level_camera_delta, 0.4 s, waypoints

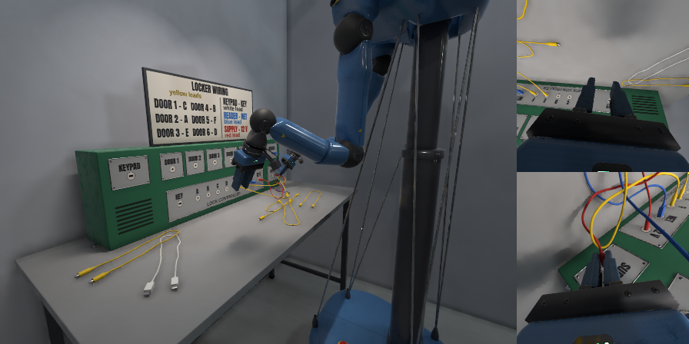R 123 261 1449, -64 72 -28, -44 -64 -63, 11. L -62 169 753, -34 88 33, -70 0 -72, 30. Base. Camera 1157, 0 17 99, 100 2 0

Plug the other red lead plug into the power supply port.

R498501499500500500490 L500500500 B500500500
